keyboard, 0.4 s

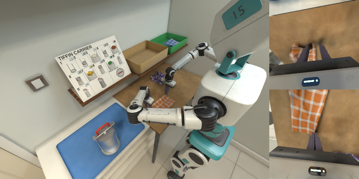R 264 863 845, 0 100 0, -71 0 71, 2. L 82 877 699, 18 97 18, -71 0 71, 42. Base. Camera 900, -3 69 73, 100 5 0

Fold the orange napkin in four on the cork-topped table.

L> a7 r38 s9 i1 e4 j1
